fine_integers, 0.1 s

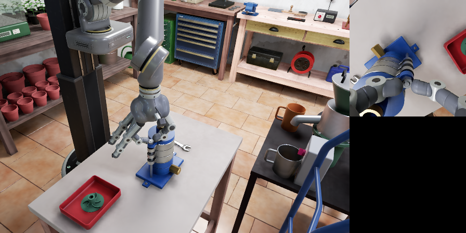R 584 -419 182, 0 0 -100, -70 -71 0, 10, tips 0 -19 158, 30 115 165, 0 15 160, -30 116 164. Camera 889 -948 713, -32 75 -58, 90 42 5
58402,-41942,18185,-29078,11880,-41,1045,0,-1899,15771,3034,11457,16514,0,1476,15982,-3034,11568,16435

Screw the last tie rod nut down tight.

58385,-41864,18070,-26356,17098,-40,0,0,-1299,15471,3034,11057,16714,0,577,15583,-3034,11217,16705
